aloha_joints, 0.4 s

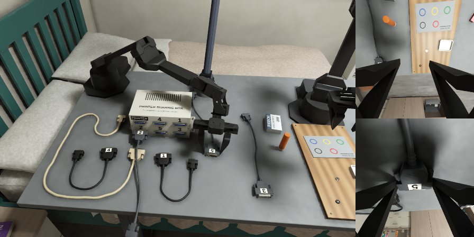R joints 69 58 39 -25 73 71, 359 82 15, 45 3 -89, -6 100 0, 54. L joints 10 -10 102 -1 88 14, 362 420 216, -1 1 -100, -8 100 1, 50. Camera 908 94 676, -71 -18 -69, -24 97 0
[0.171, -0.167, 1.785, -0.012, 1.535, 0.250, 0.75, 1.209, 1.019, 0.677, -0.444, 1.272, 1.243, 0.82]

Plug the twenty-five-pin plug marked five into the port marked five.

[0.170, -0.167, 1.786, -0.012, 1.535, 0.250, 0.75, 1.207, 1.020, 0.656, -0.437, 1.315, 1.227, 0.67]
